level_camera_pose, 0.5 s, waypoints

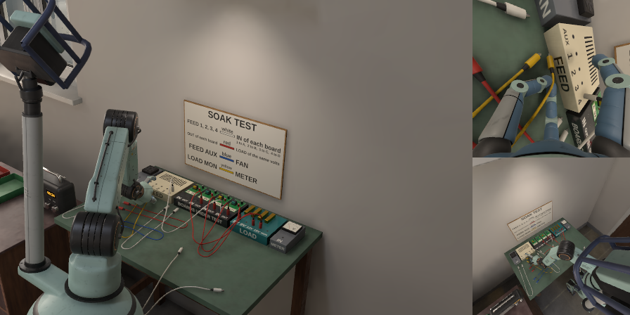R -329 1105 1812, 19 61 77, 92 -39 9, 45, tips 0 -7 146, 66 38 147, -7 4 146. Base. Camera 1131, 1 45 89, 100 -3 0
R418776703519561577592461509045t500500500i500500500m500500500 B500500500

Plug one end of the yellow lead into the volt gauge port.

R418776703519561577592461509034t500501500i485491504m501499499
